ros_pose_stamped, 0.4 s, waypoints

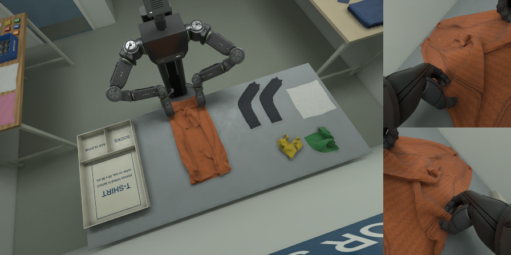R 393 -109 15, 0 0 -100, 99 11 0, 22, tips 13 26 103, 17 60 104, 4 62 105, -11 59 102, -23 61 92. L 394 107 16, 0 0 -100, -99 11 0, 34, tips 13 -15 104, 17 -62 105, 3 -62 105, -10 -57 102, -24 -59 92. Base. Camera 1004 -64 1187, -35 5 -93, 31 95 -7
right_pose: {position: {x: 0.3931, y: -0.1087, z: 0.0152}, orientation: {x: 0.668, y: 0.744, z: 0.001, w: 0.001}}
right_gripper: {position: 0.0225}
right_thumb: {thumb_x: 0.0133, thumb_y: 0.0256, thumb_z: 0.1026}
right_index: {index_x: 0.0171, index_y: 0.0596, index_z: 0.1042}
right_middle: {middle_x: 0.0035, middle_y: 0.0618, middle_z: 0.1047}
right_ring: {ring_x: -0.0107, ring_y: 0.0594, ring_z: 0.1024}
right_little: {little_x: -0.0233, little_y: 0.0611, little_z: 0.0920}
left_pose: {position: {x: 0.3938, y: 0.1071, z: 0.0159}, orientation: {x: -0.668, y: 0.744, z: 0.000, w: 0.001}}
left_gripper: {position: 0.0342}
left_thumb: {thumb_x: 0.0130, thumb_y: -0.0154, thumb_z: 0.1041}
left_index: {index_x: 0.0174, index_y: -0.0621, index_z: 0.1052}
left_middle: {middle_x: 0.0032, middle_y: -0.0623, middle_z: 0.1048}
left_ring: {ring_x: -0.0103, ring_y: -0.0569, ring_z: 0.1022}
left_little: {little_x: -0.0237, little_y: -0.0586, little_z: 0.0917}
base: {forward: 0.0000, left: 0.0000, turn_left: 0.000}

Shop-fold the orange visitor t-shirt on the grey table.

right_pose: {position: {x: 0.4012, y: -0.1103, z: 0.0552}, orientation: {x: 0.668, y: 0.744, z: 0.000, w: 0.000}}
right_gripper: {position: 0.0745}
right_thumb: {thumb_x: 0.0122, thumb_y: -0.0033, thumb_z: 0.1045}
right_index: {index_x: 0.0174, index_y: 0.0833, index_z: 0.1053}
right_middle: {middle_x: 0.0035, middle_y: 0.0827, middle_z: 0.1055}
right_ring: {ring_x: -0.0107, ring_y: 0.0817, ring_z: 0.1024}
right_little: {little_x: -0.0234, little_y: 0.0830, little_z: 0.0883}
left_pose: {position: {x: 0.4018, y: 0.1077, z: 0.0551}, orientation: {x: -0.668, y: 0.744, z: 0.001, w: 0.000}}
left_gripper: {position: 0.0744}
left_thumb: {thumb_x: 0.0128, thumb_y: 0.0039, thumb_z: 0.1041}
left_index: {index_x: 0.0175, index_y: -0.0821, index_z: 0.1053}
left_middle: {middle_x: 0.0032, middle_y: -0.0823, middle_z: 0.1048}
left_ring: {ring_x: -0.0103, ring_y: -0.0829, ring_z: 0.1023}
left_little: {little_x: -0.0236, little_y: -0.0809, little_z: 0.0893}
